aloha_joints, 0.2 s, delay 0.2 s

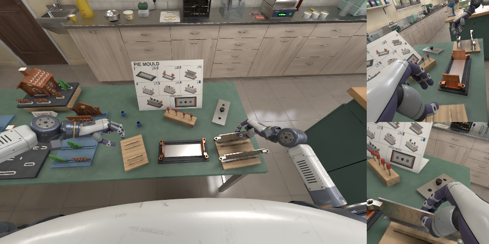R joints -14 38 7 110 64 -52 4, 458 -297 122, 5 48 -88, 99 6 9, 0, tips 16 41 122, 23 55 124, 6 56 123, -10 42 57, -22 41 51. L joints 39 80 -67 107 140 -39 -63, 413 261 199, -14 -45 -88, -60 75 -28, 33, tips 15 -23 124, 24 -71 125, 6 -71 125, -10 -40 66, -21 -39 60. Torso joints 885. Base. Head -3 55. Camera 123 -4 725, 57 -3 -82, -5 -100 0
[0.675, 1.397, -1.167, 1.869, 2.451, -0.686, -1.094, 0.34, 0.015, -0.023, 0.124, 0.024, -0.071, 0.125, 0.006, -0.071, 0.125, -0.010, -0.040, 0.066, -0.021, -0.039, 0.060, -0.240, 0.655, 0.118, 1.913, 1.111, -0.906, 0.071, 0.00, 0.016, 0.041, 0.122, 0.023, 0.055, 0.124, 0.006, 0.056, 0.123, -0.010, 0.042, 0.057, -0.022, 0.041, 0.051, 0.885, 0.000, 0.000, 0.000, -0.051, 0.961]

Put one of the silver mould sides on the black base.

[0.675, 1.399, -1.167, 1.870, 2.452, -0.686, -1.095, 0.34, 0.014, -0.023, 0.124, 0.024, -0.071, 0.125, 0.006, -0.071, 0.125, -0.010, -0.040, 0.066, -0.021, -0.039, 0.059, -0.264, 0.578, 0.081, 2.210, 0.857, -1.036, 0.384, 0.00, 0.018, 0.054, 0.117, 0.022, 0.048, 0.122, 0.006, 0.049, 0.121, -0.010, 0.043, 0.056, -0.022, 0.042, 0.051, 0.884, 0.000, 0.000, 0.000, -0.052, 0.961]
